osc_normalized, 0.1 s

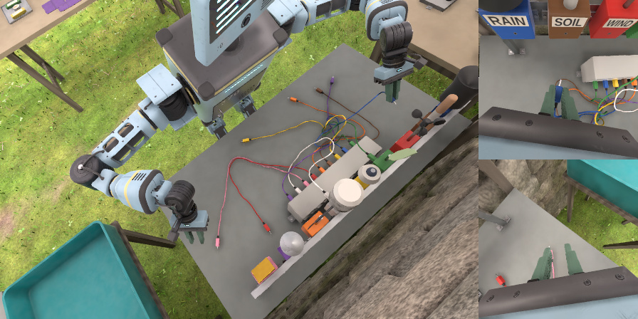R 443 -468 138, 38 -31 -87, -63 -78 0, 26. L 512 381 184, 47 -14 -87, -28 -96 0, 13. Base. Camera 681 -303 972, -40 14 -90, 61 78 -16

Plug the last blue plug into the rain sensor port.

[0.000, 0.000, 0.000, 0.000, 0.000, 0.000, 0.53, 0.097, 0.108, -0.003, -0.003, 0.005, 0.125, 1.00, 0.000, 0.000, 0.000]
